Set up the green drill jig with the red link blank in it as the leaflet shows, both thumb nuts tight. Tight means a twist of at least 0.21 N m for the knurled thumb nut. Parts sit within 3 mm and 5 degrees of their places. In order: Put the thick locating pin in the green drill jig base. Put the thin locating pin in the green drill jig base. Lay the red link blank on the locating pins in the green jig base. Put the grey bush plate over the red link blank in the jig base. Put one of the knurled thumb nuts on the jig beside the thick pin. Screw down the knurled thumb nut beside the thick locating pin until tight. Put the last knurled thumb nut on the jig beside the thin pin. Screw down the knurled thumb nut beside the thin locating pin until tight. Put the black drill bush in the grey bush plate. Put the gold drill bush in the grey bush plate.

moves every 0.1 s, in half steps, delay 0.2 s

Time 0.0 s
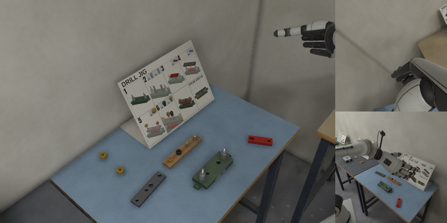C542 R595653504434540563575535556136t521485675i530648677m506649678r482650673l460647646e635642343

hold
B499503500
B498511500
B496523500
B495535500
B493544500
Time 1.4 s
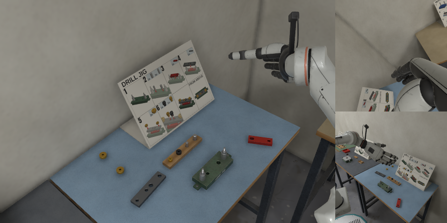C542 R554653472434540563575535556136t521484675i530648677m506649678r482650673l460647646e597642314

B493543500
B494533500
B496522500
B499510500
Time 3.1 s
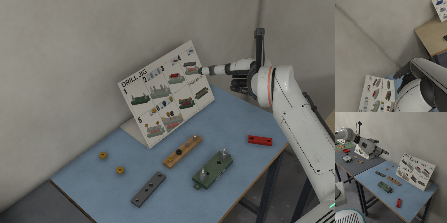C542 R534653457434540563575535556100t521484675i522648676m508563617r485557613l469557620e573642296

Rr500500498
Rr500500499l501500497
Rl501500499
hold
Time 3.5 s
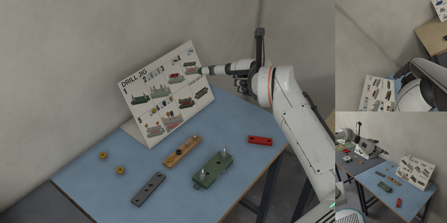C542 R534653457434540563575535556099t521484675i522648676m508562605r486557594l470555585e573642296

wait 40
R499546506501494494500t500505501i500488502
R497588514505486487500t500510501i500482502
R495594522507480479500t500512501i500483501
R494578524507474474500t500513500i500487500
R493560526508474472500t500512500i500487500
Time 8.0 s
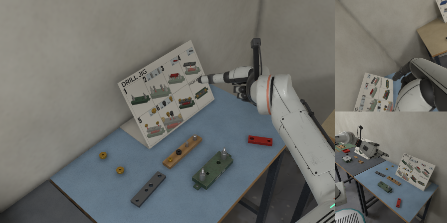C542 R533663459433543560574530561088t521490676i522637678m508562605r486557594l470555585e573642296

R496542525509476475500t500513500i500486500
R496532520508476477500t500513500i500487496
R496528520508478477500t500512500i500488488
R496524520507480479500t500510499i501488480
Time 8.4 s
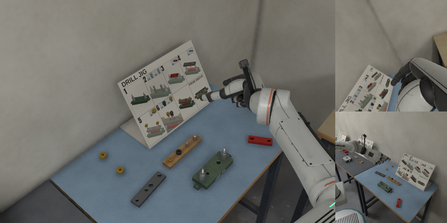C542 R531677463431553549564513576063t522506676i522619678m508562605r486557594l470555585e570639302

R496524520507480479500t500509495i502489484
R493524521509478480500t500510487i502490491
R493522521509478480500t501510483i501491498
R492522523509476475500t500505489
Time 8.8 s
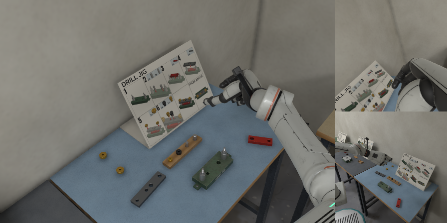C542 R530684468433563541551499586040t522520675i523601659m508562605r486557594l470555585e568637309

R489524524507474474500t501507490
R489526526508472472500t501510495
R488526527511470472500t502511496
R487530529513468468500t500498502i501497499r500500499l500500499
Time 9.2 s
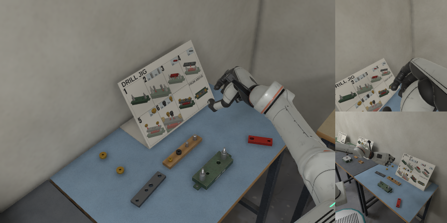C542 R528690472439572532533486594026t522530659i524593657m508562605r486557594l470555585e567636318

R487532529512466465500t500503498i501492497m500500497r500501497l500501497
R484532530512466465500t501503499i500499500m500500501r500501500l500500499
R484532530512464465500t501506497i500497499m501500500r500500499l500500499
R482534529512464465500t500502500i499503501m500501503r500499502l500500501
